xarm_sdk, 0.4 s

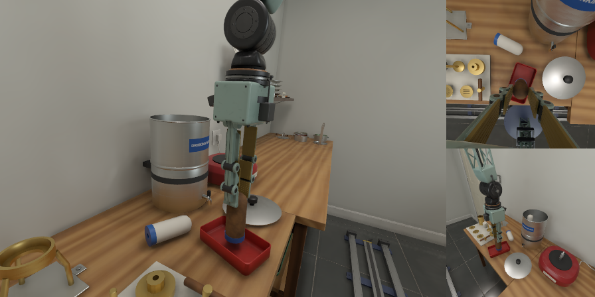R 582 55 156, 0 0 -100, -11 -99 0, 44. Camera 414 471 372, 44 -86 -25, -88 -47 6
arm.set_servo_cartesian([582.2, 55.3, 156.0, -179.8, 0.1, -6.6])
arm.set_gripper_position(214)

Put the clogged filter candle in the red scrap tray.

arm.set_servo_cartesian([582.5, 56.3, 129.8, -179.8, 0.0, -6.5])
arm.set_gripper_position(169)
